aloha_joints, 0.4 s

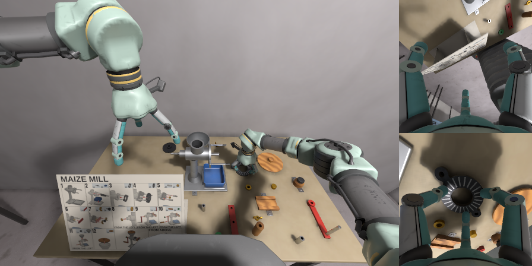R joints 75 28 -103 69 -130 79 -73, 606 -238 808, 14 -13 -98, 16 -98 15, 65, tips 0 -45 146, 33 20 143, -33 20 144. L joints 124 37 -97 114 -97 112 -50, 399 148 1199, 0 0 -100, 0 -100 0, 142, tips 0 82 147, 71 -41 147, -71 -41 147. Torso joints 422. Base. Camera 112 1 1467, 76 1 -65, 1 -100 0
[2.156, 0.639, -1.692, 1.991, -1.687, 1.948, -0.875, 1.00, 0.000, 0.082, 0.147, 0.071, -0.041, 0.147, -0.071, -0.041, 0.147, 1.314, 0.485, -1.798, 1.200, -2.270, 1.376, -1.282, 0.46, 0.000, -0.045, 0.146, 0.033, 0.020, 0.143, -0.033, 0.020, 0.144, 0.422, 0.000, 0.000, 0.000]

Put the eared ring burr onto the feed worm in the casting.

[2.157, 0.640, -1.691, 1.993, -1.687, 1.948, -0.874, 1.00, 0.000, 0.082, 0.147, 0.071, -0.041, 0.147, -0.071, -0.041, 0.147, 1.338, 0.495, -1.804, 1.229, -2.271, 1.400, -1.278, 0.35, 0.000, -0.018, 0.139, 0.008, 0.001, 0.129, -0.009, 0.003, 0.131, 0.422, 0.000, 0.000, 0.000]
